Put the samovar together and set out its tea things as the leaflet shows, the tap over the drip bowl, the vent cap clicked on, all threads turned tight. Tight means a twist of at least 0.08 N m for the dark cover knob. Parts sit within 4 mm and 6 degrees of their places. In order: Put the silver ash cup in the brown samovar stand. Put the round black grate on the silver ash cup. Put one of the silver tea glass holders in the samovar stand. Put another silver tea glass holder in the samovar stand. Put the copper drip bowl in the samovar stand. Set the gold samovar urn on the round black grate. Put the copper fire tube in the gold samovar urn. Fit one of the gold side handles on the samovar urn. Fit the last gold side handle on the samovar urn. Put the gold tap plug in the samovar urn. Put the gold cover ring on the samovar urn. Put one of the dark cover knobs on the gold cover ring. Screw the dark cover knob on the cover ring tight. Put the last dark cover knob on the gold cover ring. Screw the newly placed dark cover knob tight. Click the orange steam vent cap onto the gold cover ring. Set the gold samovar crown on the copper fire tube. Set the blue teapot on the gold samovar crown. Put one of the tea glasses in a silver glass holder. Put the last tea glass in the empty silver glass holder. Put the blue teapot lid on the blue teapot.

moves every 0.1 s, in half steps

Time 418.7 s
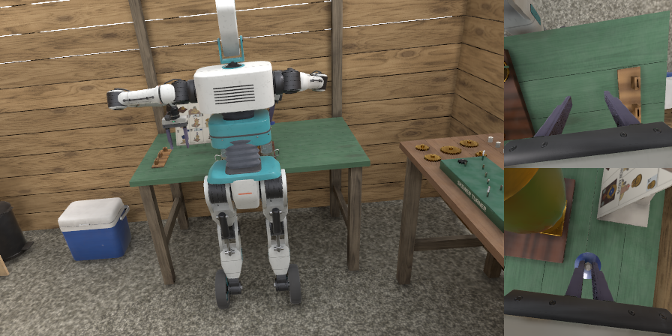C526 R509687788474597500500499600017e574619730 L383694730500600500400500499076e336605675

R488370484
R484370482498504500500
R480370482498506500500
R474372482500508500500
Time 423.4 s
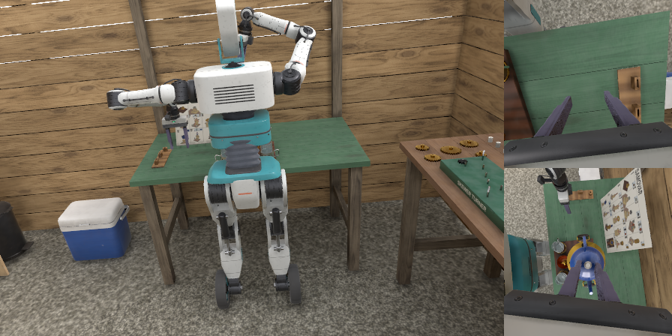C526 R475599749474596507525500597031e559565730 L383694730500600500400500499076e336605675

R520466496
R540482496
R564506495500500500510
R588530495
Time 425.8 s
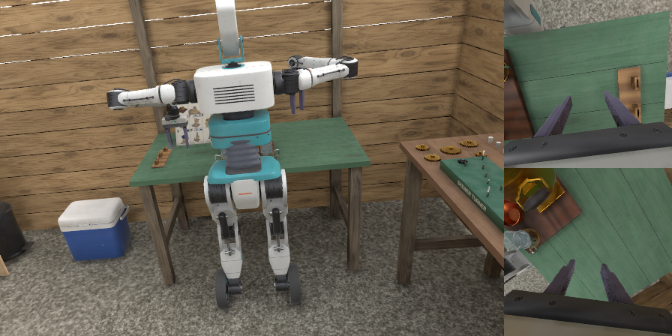C526 R548664749500600500570500571060e604600699 L383694730500600501400500499076e336605675

hold
hold
hold
hold
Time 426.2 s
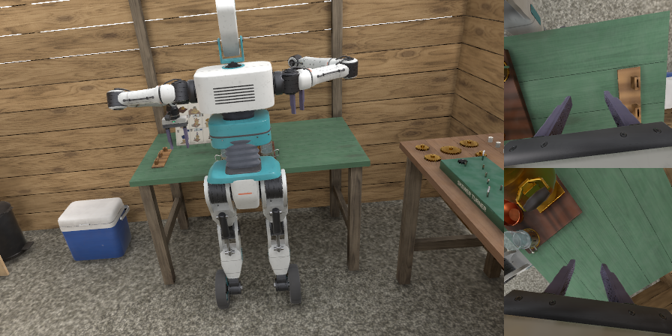C526 R548664749500600500570500571060e604600699 L383694730500600501400500499076e336605675

done
